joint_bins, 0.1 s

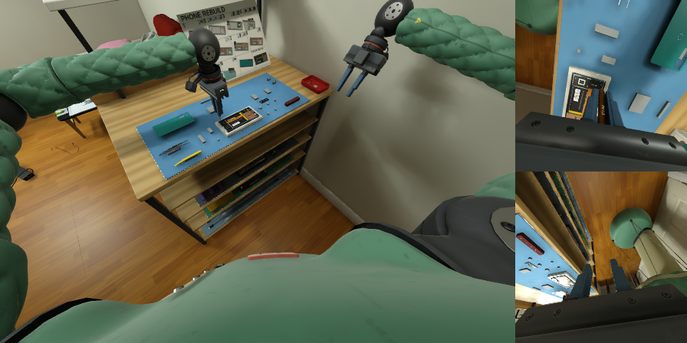R joints 74 79 -68 111 -61 93 -81, 614 -455 157, -21 45 -87, -91 -41 0, 34. L joints 87 29 -87 107 87 -92 -165, 711 -9 84, 0 0 -100, 89 46 0, 12. Torso joints 578. Base. Camera 130 -21 505, 54 -13 -83, -24 -97 0

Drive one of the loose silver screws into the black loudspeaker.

128 128 128 128 128 128 128 78 128 128 128 128 128 128 125 1 128 128 128 128
